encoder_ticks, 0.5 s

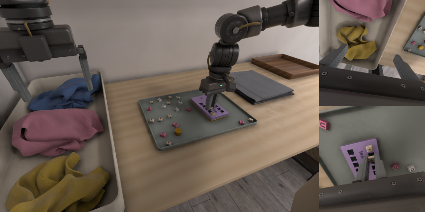R joints 103 72 -119 113 -73 -3 152, 399 -489 54, 0 0 -100, 38 93 0, 14. L joints 120 -11 -116 69 -70 39 149, 550 -35 252, 0 0 -100, -36 -93 0, 110. Torso joints 688. Camera 192 21 423, 56 -58 -59, -71 -70 1
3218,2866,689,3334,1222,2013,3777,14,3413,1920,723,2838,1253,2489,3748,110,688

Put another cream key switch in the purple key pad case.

3192,2861,685,3324,1246,1999,3771,0,3413,1920,723,2838,1253,2489,3748,110,688
